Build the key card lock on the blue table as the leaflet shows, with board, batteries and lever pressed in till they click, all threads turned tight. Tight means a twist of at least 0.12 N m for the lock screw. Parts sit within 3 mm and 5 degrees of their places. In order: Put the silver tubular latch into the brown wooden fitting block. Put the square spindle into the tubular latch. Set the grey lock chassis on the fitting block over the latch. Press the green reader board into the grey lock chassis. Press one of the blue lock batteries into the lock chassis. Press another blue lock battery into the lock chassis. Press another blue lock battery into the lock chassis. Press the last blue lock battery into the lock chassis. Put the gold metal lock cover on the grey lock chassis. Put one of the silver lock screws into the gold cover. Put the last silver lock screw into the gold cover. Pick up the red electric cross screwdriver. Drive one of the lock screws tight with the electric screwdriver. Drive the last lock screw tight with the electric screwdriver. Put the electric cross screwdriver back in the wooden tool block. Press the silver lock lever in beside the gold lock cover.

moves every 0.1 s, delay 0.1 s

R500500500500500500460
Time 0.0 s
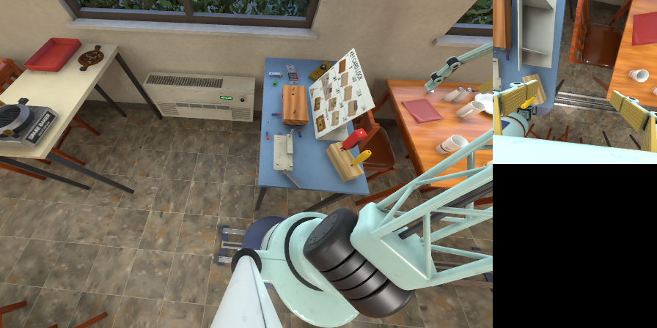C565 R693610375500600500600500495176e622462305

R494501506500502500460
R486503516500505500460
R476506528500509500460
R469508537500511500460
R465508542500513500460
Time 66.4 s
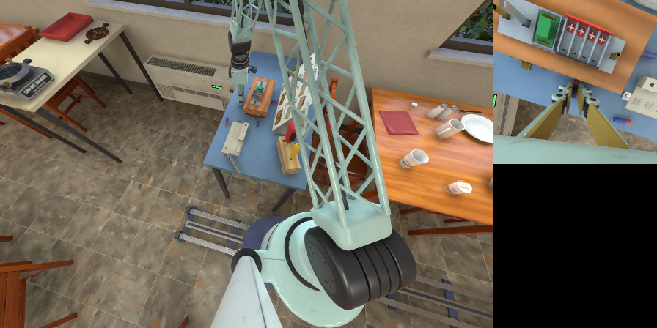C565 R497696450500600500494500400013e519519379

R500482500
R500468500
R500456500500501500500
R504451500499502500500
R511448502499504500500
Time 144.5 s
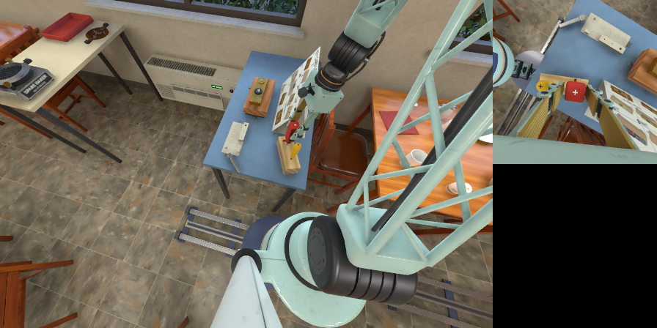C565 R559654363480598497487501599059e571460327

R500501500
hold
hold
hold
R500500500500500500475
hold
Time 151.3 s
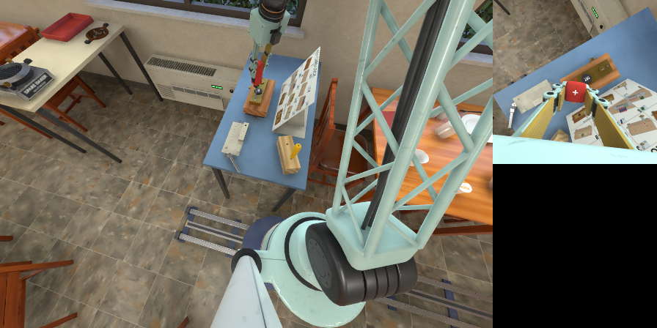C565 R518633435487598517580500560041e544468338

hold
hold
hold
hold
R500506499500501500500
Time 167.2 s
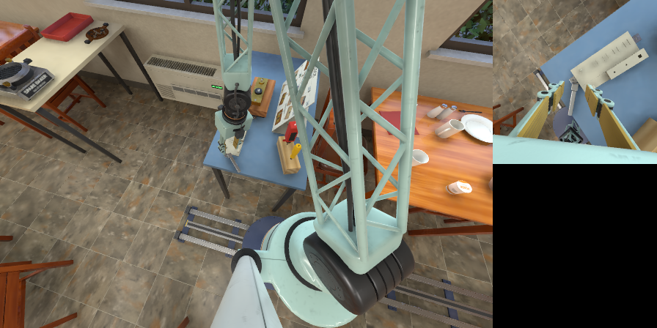C565 R484680354483599503584512553059e505479339

R497508500500501501500
R499504500
R499502500
hold
hold
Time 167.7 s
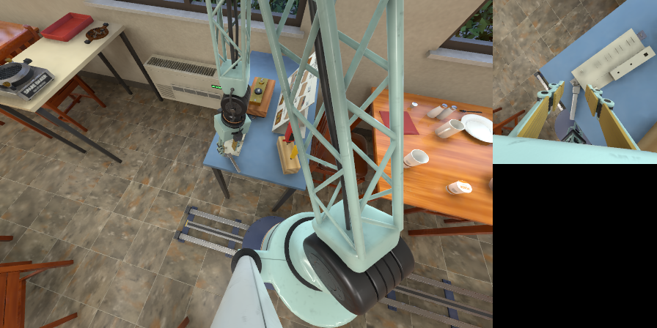C565 R483683354483598503584513552059e504482341

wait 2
R502509498500500499475
R504519496500500498500
R503523497500500498500
R501519498
R500513499
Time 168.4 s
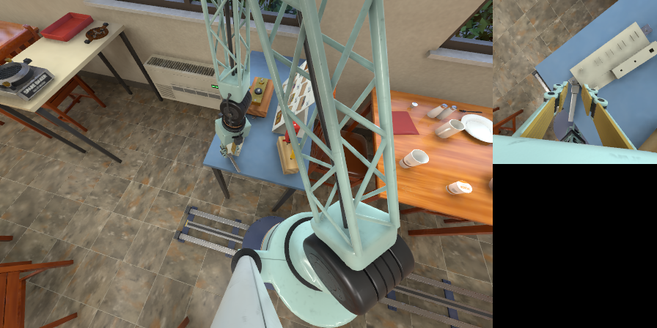C565 R484689353484599503585512552033e501487345

R500509500
R500506500
hold
R500501500
R500500500
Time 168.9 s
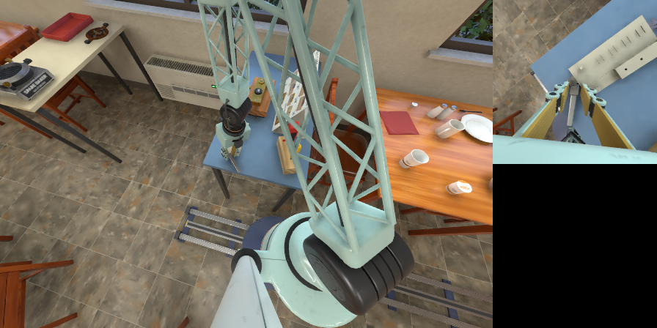C565 R484694353485599503585511552034e498492349

hold
hold
R500500499500500500476
R500500500
hold
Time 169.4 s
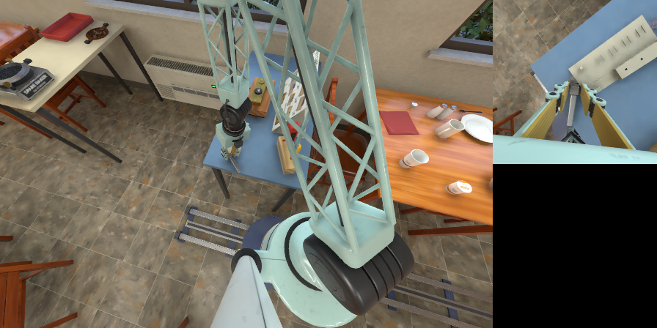C565 R484694353485599503585511552032e498492349

hold
hold
hold
R500498500
R500487500
R501477501
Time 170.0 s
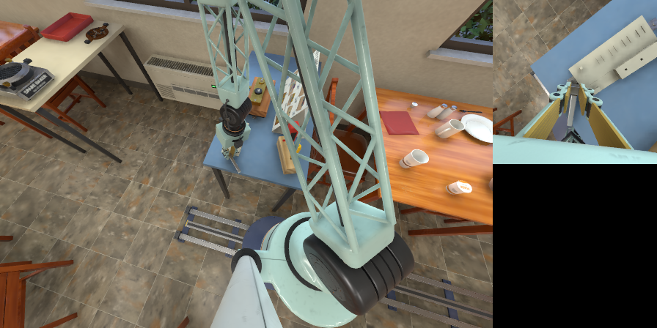C565 R484692353484599504585511552022e499490347

R503477506499498499500
R505484513499497499500
R506490516499497499500
R506491513500498500500
R504491513501498500500
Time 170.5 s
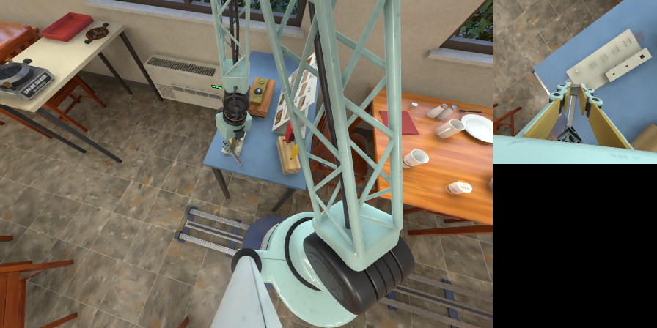C565 R486683359485599502582511555022e506483343

R504493513500498499500
R505495514500497499500
R505495515500497499500
R506495516500497499500
R506495516500497499500
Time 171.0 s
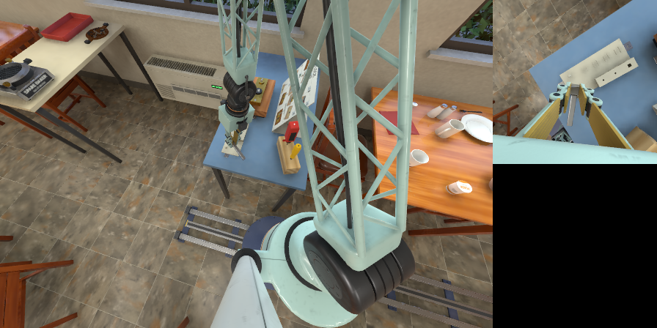C565 R489681366486599501580510559022e511481344

R506495517500497499500
R506495517500497499500
R508495520501497499500
R509494524501496499500
R510494525501495499500
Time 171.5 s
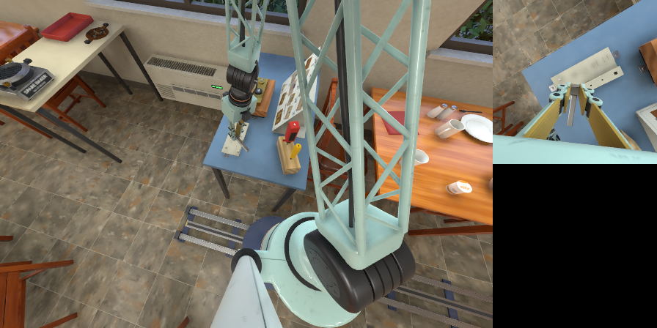C565 R493678376487599501576510564022e516481346

R510494527500495498500
R513492535501494498500
R517489544501492498500
R520488550501491498500
R520488552501491497500
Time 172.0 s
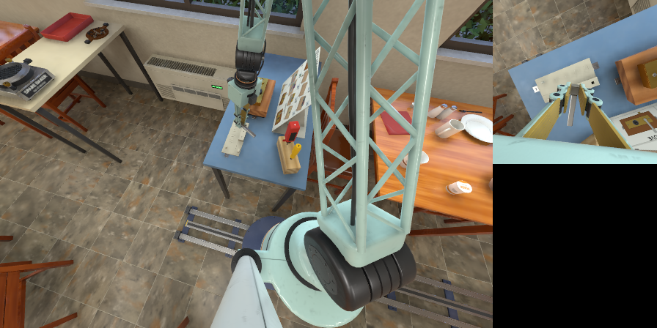C565 R499674394489599499568508572022e522481349

R520488553502491497500
R520488552502491497500
R520489552502490498500
R519489552502491498500
R519488552503491498500
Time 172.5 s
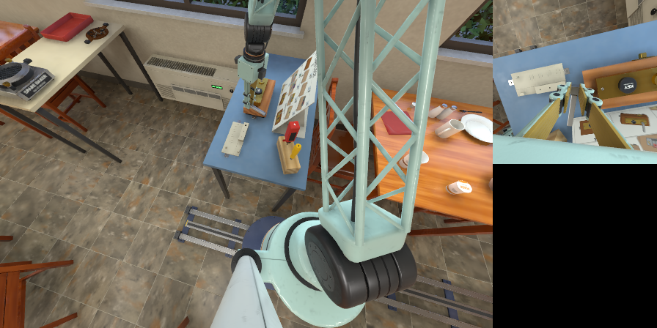C565 R511667424493600497554506584022e532487358

R519488552503491498500
R519488552503490497500
R519489552502490497500
R518489552502491498500
R518489552503491498500
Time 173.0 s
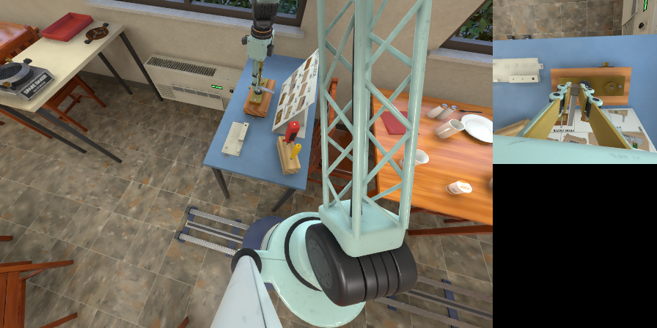C565 R520661448497600497540504592022e537494365

R518493550503491498500
R516498546503491498500
R511505533503494499500
R506510518503497499500
R502510507
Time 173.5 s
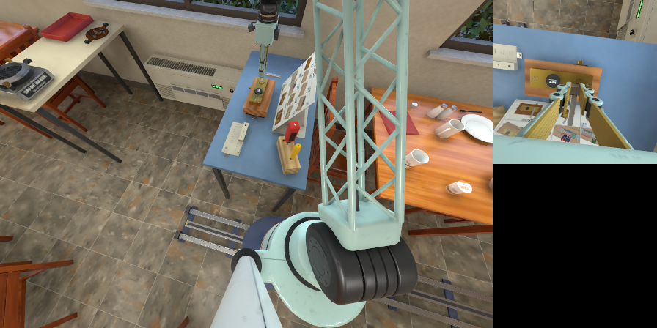C565 R528660471499600499527502596022e542508377

R499507503502499500500
hold
hold
R500500499
hold
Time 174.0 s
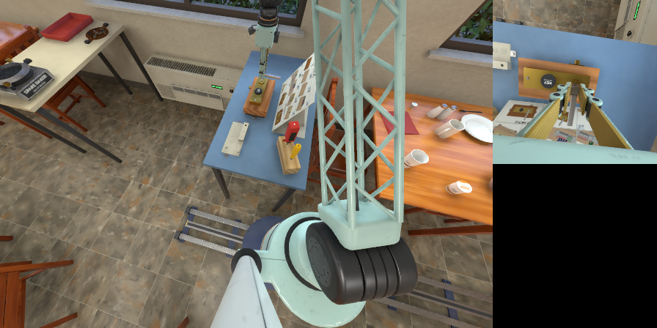C565 R528662472499600500526500597022e542508377

R500500500
hold
hold
R500504501500500499500
R499509501
R499511501500500499500
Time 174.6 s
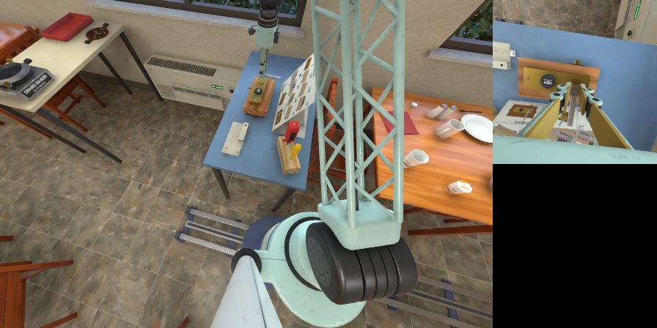C565 R528663472500600500526500597022e541508377

R500509500
R500506500
R500507500
R500505500
hold
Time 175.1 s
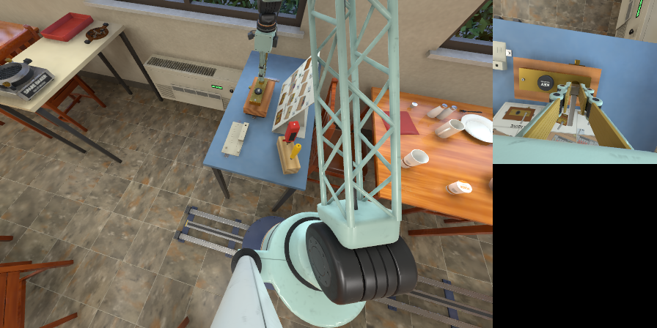C565 R528668472500600500526500597022e541511379

R500500500
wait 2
R500503500
R500507500
R500509500
R500510500
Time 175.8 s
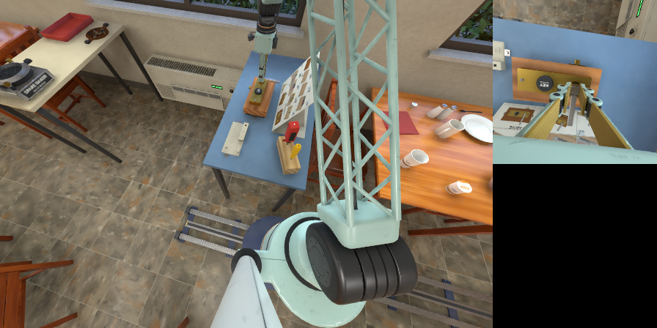C565 R528669472500600500526500597022e541512380

R500513500
R500516500
R501517500
R501517500
hold
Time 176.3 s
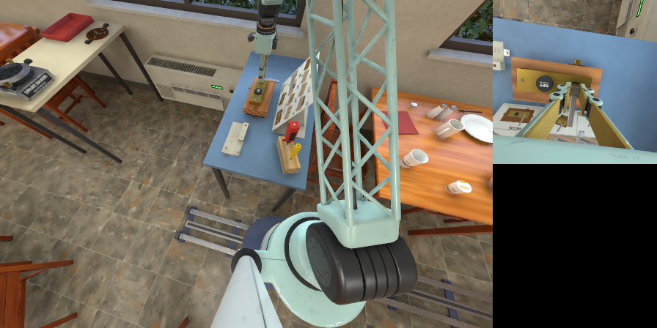C565 R528670473500600500526500596022e541513380

hold
R500510500
R500505500
R500501500
R500497500
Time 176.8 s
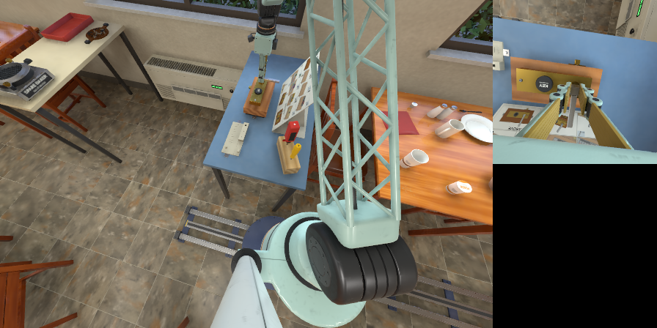C565 R528670472500600500526499596022e541513380

R500496500
hold
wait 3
R500496500500500500512
hold
hold
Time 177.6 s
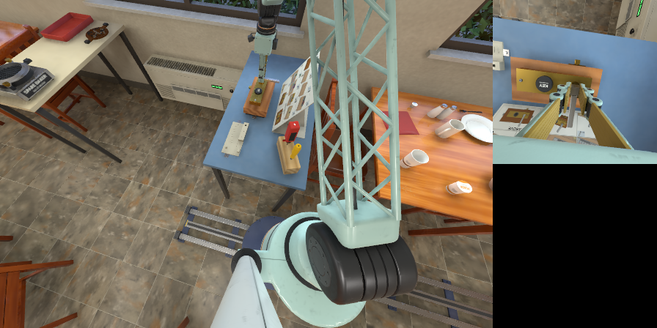C565 R528670472500600501526499596022e541512379

hold
R500497499
R500486499
R501474494
R502467485
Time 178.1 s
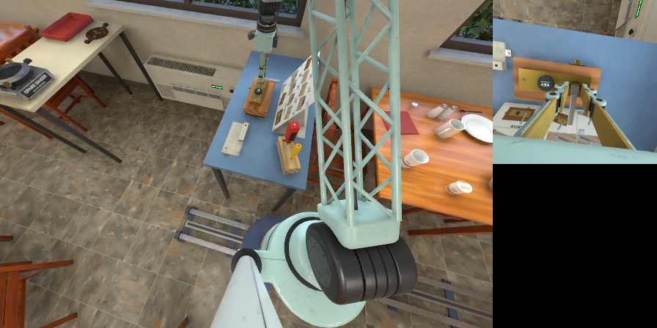C565 R528666472500600501526499596034e541510378

R503462475
R504459468
R504458465
R504458464
R504459465
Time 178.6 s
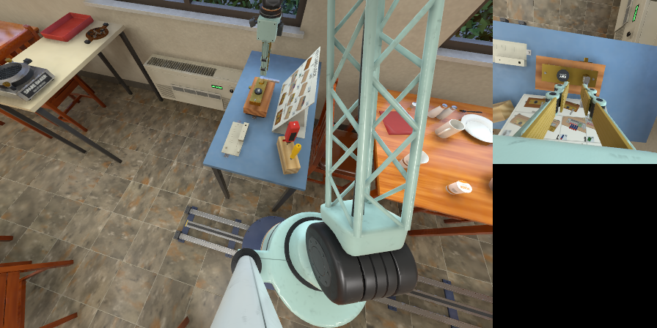C565 R530647459500600502526498596034e543491364

R504463467
R504474472
R503490481
R502503490
R501506495
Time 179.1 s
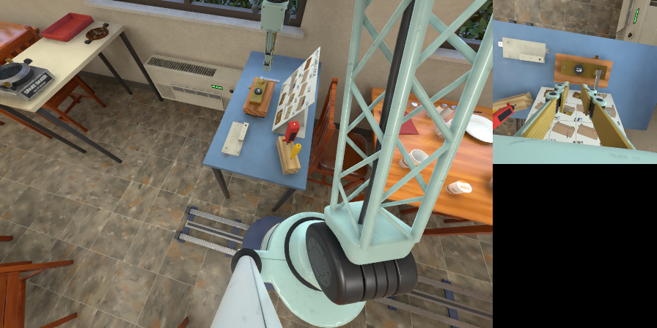C565 R532631444500600503526497596034e545476349

R500502496
hold
hold
hold
hold
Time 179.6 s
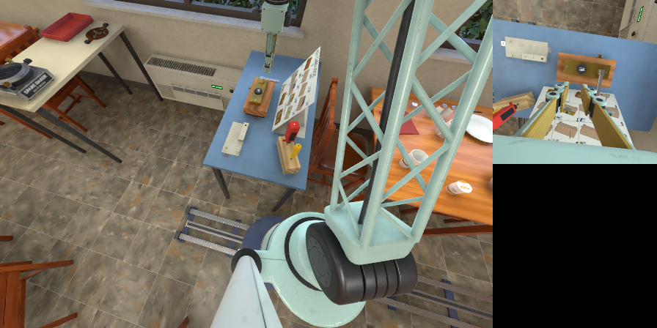C565 R532632442500600501526499596034e545476349

hold
hold
hold
hold
hold
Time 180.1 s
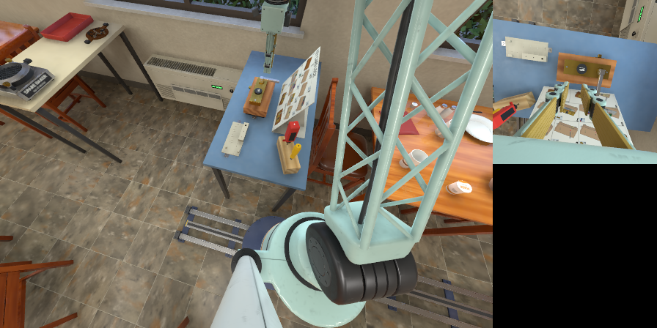C565 R532632442500600500526499596034e545476349

hold
hold
hold
hold
hold
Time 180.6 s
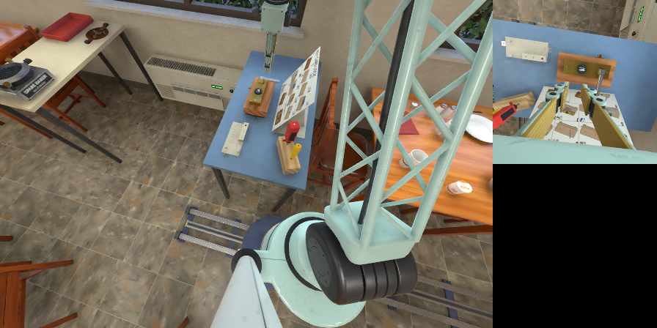C565 R532632442500600500526499596034e545476349

done
